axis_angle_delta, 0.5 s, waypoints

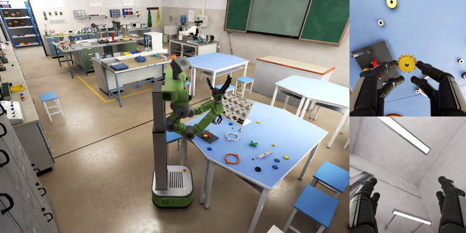R 325 -240 763, -9 -9 99, -99 -8 -9, 126, tips 18 -74 147, 18 74 147, -18 74 147, -18 -74 147. L 463 202 123, 0 0 -100, 94 35 0, 37, tips 18 25 147, 18 -29 147, -18 -15 144, -18 15 144. Base. Camera 9 -1520 1233, 1 86 -51, 100 -1 0

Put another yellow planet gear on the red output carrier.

right position: 0.0 0.0 0.0; rotation: -0.26 0.97 0.03 0.1; thumb: 0.0 0.0 0.0; index: 0.0 0.0 0.0; middle: 0.0 0.0 0.0; ring: 0.0 0.0 0.0
left position: -4.7 -10.5 1.9; rotation: 0.01 0.07 1.00 14.4; gripper: 2.3; thumb: 0.0 -0.8 -0.2; index: 0.0 1.2 -0.2; middle: 0.0 0.0 0.0; ring: 0.0 0.0 0.0
base: 0.0 0.0 0.0
